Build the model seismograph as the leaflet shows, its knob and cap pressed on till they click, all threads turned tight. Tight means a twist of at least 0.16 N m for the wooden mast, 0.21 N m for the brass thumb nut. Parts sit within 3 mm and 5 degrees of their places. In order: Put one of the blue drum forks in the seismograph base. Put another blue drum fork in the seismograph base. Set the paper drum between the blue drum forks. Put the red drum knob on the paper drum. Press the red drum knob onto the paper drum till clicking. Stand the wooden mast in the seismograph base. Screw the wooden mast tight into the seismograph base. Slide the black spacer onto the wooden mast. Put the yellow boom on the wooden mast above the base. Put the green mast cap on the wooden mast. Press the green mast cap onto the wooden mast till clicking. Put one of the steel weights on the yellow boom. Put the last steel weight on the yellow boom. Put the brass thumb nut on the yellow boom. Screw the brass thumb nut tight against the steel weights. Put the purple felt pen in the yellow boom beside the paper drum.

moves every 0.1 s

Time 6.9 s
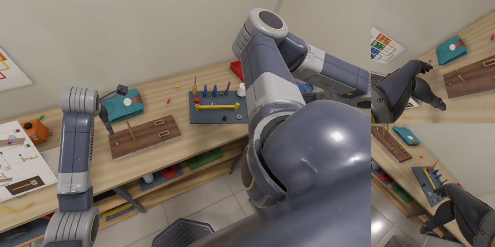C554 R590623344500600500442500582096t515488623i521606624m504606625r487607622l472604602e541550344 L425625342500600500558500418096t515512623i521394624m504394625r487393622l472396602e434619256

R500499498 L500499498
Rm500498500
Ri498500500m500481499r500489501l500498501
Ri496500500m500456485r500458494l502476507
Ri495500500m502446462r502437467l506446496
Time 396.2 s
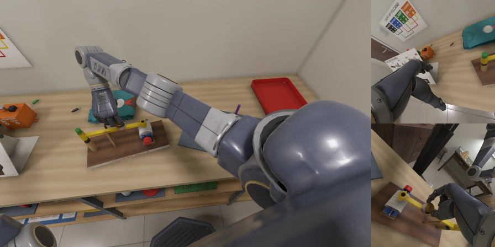C553 R438620343499600501531502405004t501533625i528558626m506544570r490540563l478540556e487566322 L371599301500600500558500418096t515512623i521394624m504394625r487393622l472396602e416608244

Rt511505499i493495497
Rt512506498i494494497
Rt512507498i494494497
Rt511508498i495493498
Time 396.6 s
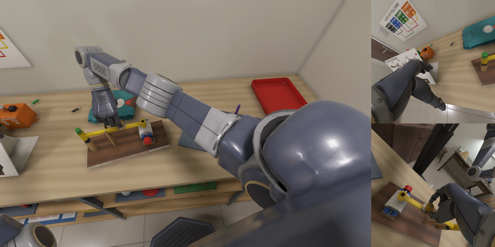C553 R435623345499600501530502405010t508528624i521562625m506544570r490540563l478540556e484569324 L368602303500600500557500418096t515512623i521394624m504394625r487393622l472396602e413611246

Rt510509498i496492498
Rt505500500i497502500
Rt503497500i498504500
Rt502495500i499505500
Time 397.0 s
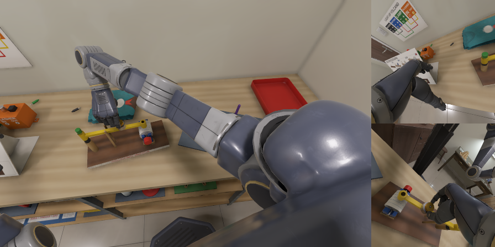C553 R435623345499600501530502405014t513526625i515565626m506544570r490540563l478540556e484569324 L368602303500600500557500418096t515512623i521394624m504394625r487393622l472396602e413611246

Rt499496500i502504500
Rt492499500i508501500
Rt486504500i513496500
Rt486508500i514493500
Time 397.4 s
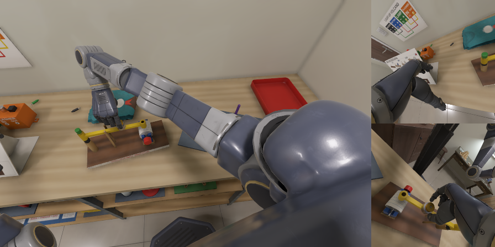C553 R438620343499600501530502405018t506523625i524567626m506544570r490540563l478540556e487566322 L371599301500600500558500418096t515512623i521394624m504394625r487393622l472396602e416608244

Rt492509500i508492500
Rt500509499i501492499
Rt507511499i495490498
Rt508510499i493490497
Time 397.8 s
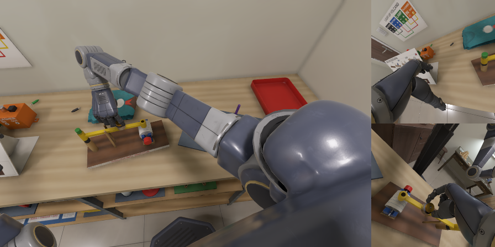C553 R435623345499600501530502405002t500534625i530558625m506544570r490540563l478540556e484569324 L368602303500600500557500418096t515512623i521394624m504394625r487393622l472396602e413611246

Rt509505500i495493498
Ri495493498
Rt510504499i495494497
Rt510505499i494494497
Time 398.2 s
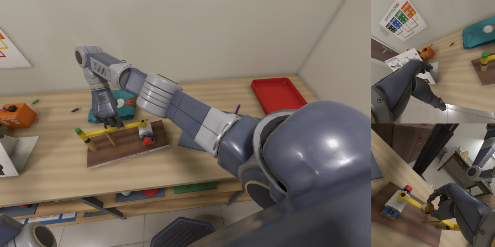C553 R438620343499600501531502405005t502532625i527559626m506544570r490540563l478540556e487566322 L371599301500600500558500418096t515512623i521394624m504394625r487393622l472396602e416608244

Rt511506498i494494497
Rt512507498i494494497
Rt512507498i495493498
Rt511509498i495493498
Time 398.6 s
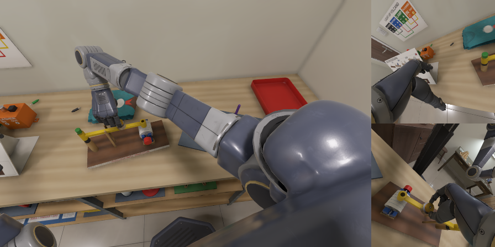C553 R435623345499600501530502405010t509528625i519562625m506544570r490540563l478540556e484569324 L368602303500600500557500418096t515512623i521394624m504394625r487393622l472396602e413611246

hold
Rt504498500i497503500
Rt503495500i499506500
Rt502495500i501505500
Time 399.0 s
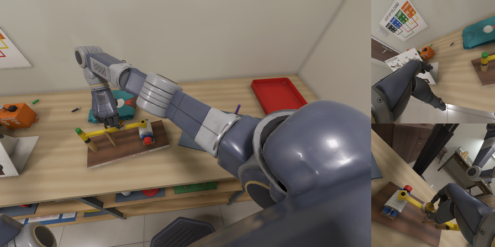C553 R435623345499600501530502405015t514525625i515566626m506544570r490540563l478540556e484569324 L368602303500600500557500418096t515512623i521394624m504394625r487393622l472396602e413611246

Rt495498500i506502500
Rt488502500i511498500
Rt485506500i514494500
Rt489508500i511492500
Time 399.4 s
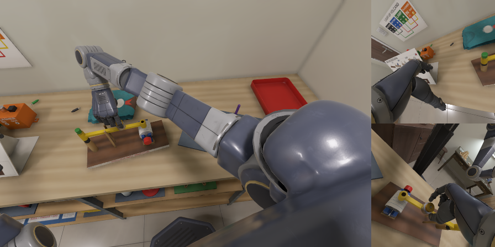C553 R438620343499600501530502405015t503525625i527566626m506544570r490540563l478540556e487566322 L371599301500600500558500418096t515512623i521394624m504394625r487393622l472396602e416608244

Rt497509499i504492499
Rt505510499i497491498
Rt508510499i493490497
Rt508505500i494493498
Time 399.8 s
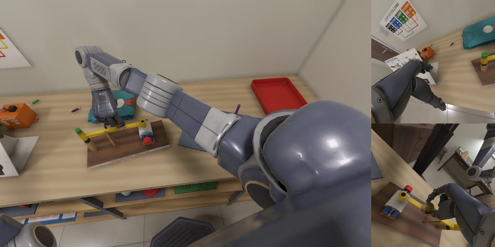C553 R435623345499600501530502405002t500534624i530558625m506544570r490540563l478540556e484569324 L368602303500600500557500418096t515512623i521394624m504394625r487393622l472396602e413611246

Rt508505500
Rt509505500i495494498
Rt510505499i495494497
Rt511505498i494494497
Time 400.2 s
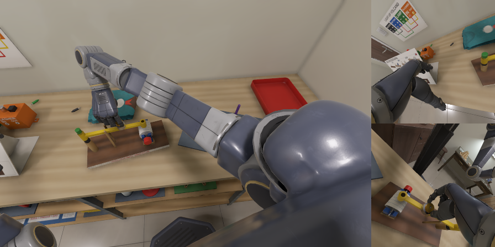C553 R438620343499600501531502405006t503531625i526560626m506544570r490540563l478540556e487566322 L371599301500600500558500418096t515512623i521394624m504394625r487393622l472396602e416608244

Rt512506498i494494497
Rt511507498i494493498
Rt510509498i495492498
Rt508510497i496492497
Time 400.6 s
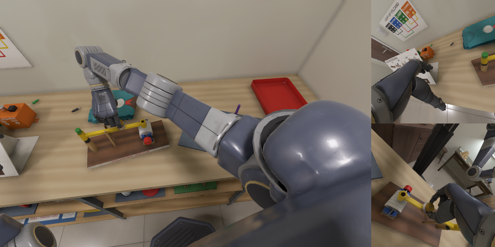C553 R435623345499600501530502405011t511528625i518563626m506544570r490540563l478540556e484569324 L368602303500600500557500418096t515512623i521394624m504394625r487393622l472396602e413611246

Rt504499500i497501500
Rt502496500i498504500
Rt501496500i499505500
Rt497497500i503504500
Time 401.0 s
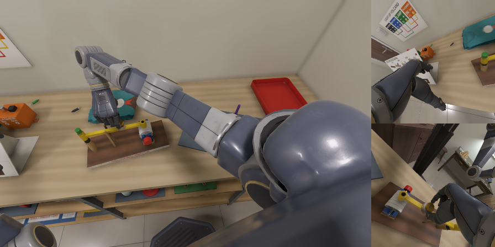C553 R438620343499600501530502405017t515524625i515567626m506544570r490540563l478540556e487566322 L371599301500600500558500418096t515512623i521394624m504394625r487393622l472396602e416608244

Rt490500500i509500500
Rt485505500i514496500
Rt486508500i513493500
Rt494509499i507492499
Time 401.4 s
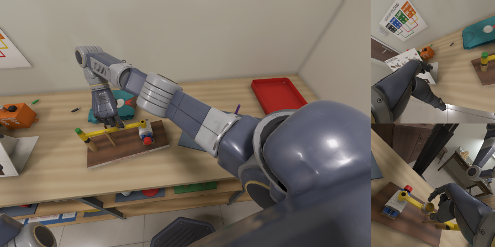C553 R438620343499600501530502405013t500527625i529564626m506544570r490540563l478540556e487566322 L371599301500600500558500418096t515512623i521394624m504394625r487393622l472396602e416608244

Rt502509499i499491498
Rt508510499i495490498
Rt508509499i494491498
Rt508505500i495494498
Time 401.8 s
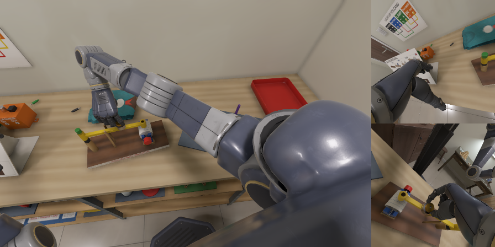C553 R438620343499600501530502405001t501535624i529558625m506544570r490540563l478540556e487566322 L371599301500600500558500418096t515512623i521394624m504394625r487393622l472396602e416608244

Rt508504500
Rt510504499i495495497
Rt510505499i494495498
Rt511505498i493495497
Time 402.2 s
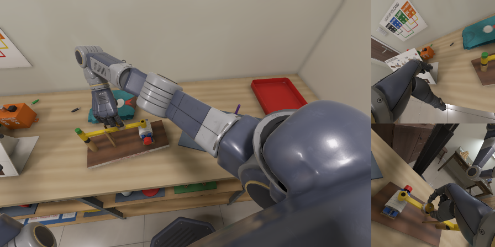C553 R438620343499600501531502405006t504531624i525560625m506544570r490540563l478540556e487566322 L371599301500600500558500418096t515512623i521394624m504394625r487393622l472396602e416608244

Rt511506498i493494497
Rt511508498
Ri496492498
Rt508510497i498492498
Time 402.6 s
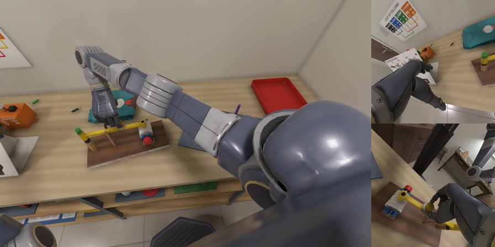C553 R435623345499600501530502405011t512527625i517563625m506544570r490540563l478540556e484569324 L368602303500600500557500418096t515512623i521394624m504394625r487393622l472396602e413611246

Rt503498499i498503500
Rt502495500i500505500
Rt499496500i501505500
Rt493498500i507502500
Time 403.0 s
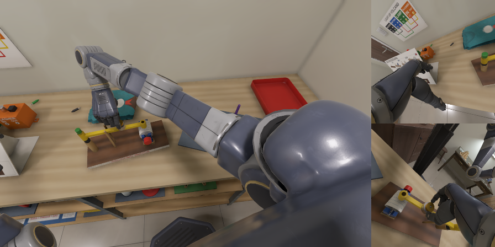C553 R438620343499600501530502405017t515524624i516568625m506544570r490540563l478540556e487566322 L371599301500600500558500418096t515512623i521394624m504394625r487393622l472396602e416608244

Rt487503500i512497500
Rt485507500i514493500
Rt490508500i509492500
Rt498509500i502492499
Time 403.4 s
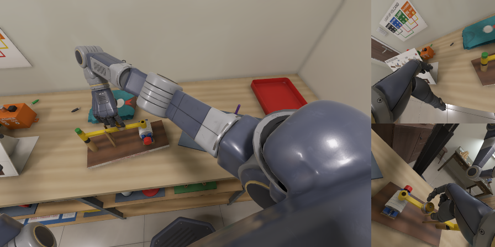C553 R438620343499600501530502405010t498529625i531562626m506544570r490540563l478540556e487566322 L371599301500600500558500418096t515512623i521394624m504394625r487393622l472396602e416608244

Rt506510499i496491498
Rt509510499i494490497
Rt508505500i495493498
Rt508504500i495494498
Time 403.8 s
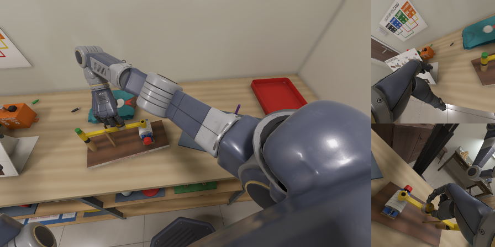C553 R435623345499600501530502405002t501534624i529558625m506544570r490540563l478540556e484569324 L368602303500600500557500418096t515512623i521394624m504394625r487393622l472396602e413611246

Rt509504500i495494498
Rt510505499i494495498
Rt511505498i494495497
Rt511506498i493494497
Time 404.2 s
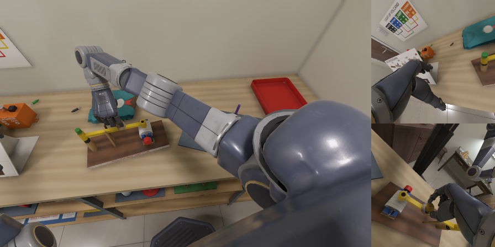C553 R438620343499600501531502405008t505530625i524561625m506544570r490540563l478540556e487566322 L371599301500600500558500418096t515512623i521394624m504394625r487393622l472396602e416608244

Rt511508498i494493498
Rt511509498i495493498
hold
Rt504499500i497502500
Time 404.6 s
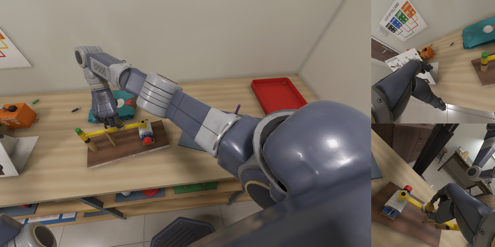C553 R435623345499600501530501405012t513527625i516563626m506544570r490540563l478540556e484569324 L368602303500600500557500418096t515512623i521394624m504394625r487393622l472396602e413611246

Rt502496500i499505500
Ri500505500
Rt496498500i504503500
Rt489501500i510499500
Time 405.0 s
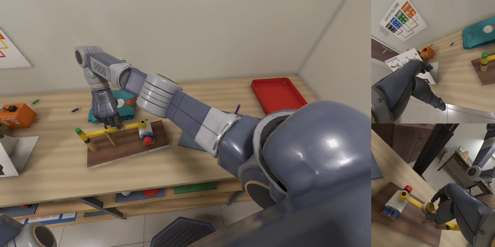C553 R438620343499600501530502405018t514523625i517568626m506544570r490540563l478540556e487566322 L371599301500600500558500418096t515512623i521394624m504394625r487393622l472396602e416608244

Rt485505500i514495500
Rt487508499i512493499
Rt495509499i505492499
Rt503510500i498491499
